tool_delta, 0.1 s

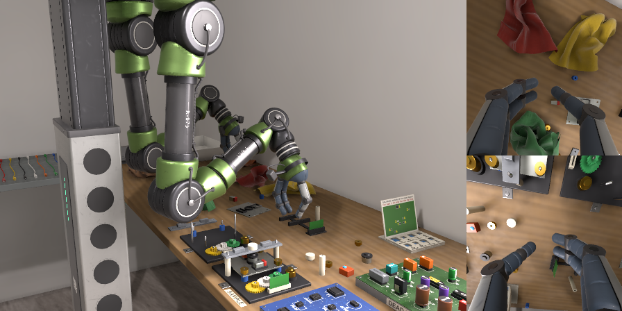R 152 421 1176, 2 100 3, -66 -1 75, 26, tips 0 -22 146, 12 21 147, -12 21 147. L 4 380 1677, 22 96 17, 70 -3 -71, 20, tips 0 20 146, 12 -18 147, -12 -18 147. Base. Camera 1330, 0 22 98, 100 2 0

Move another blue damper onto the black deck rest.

R424476498503502491500t500500500i500500500m500500500 L501500501500500500499t500500500i500500500m500500500 B500500500
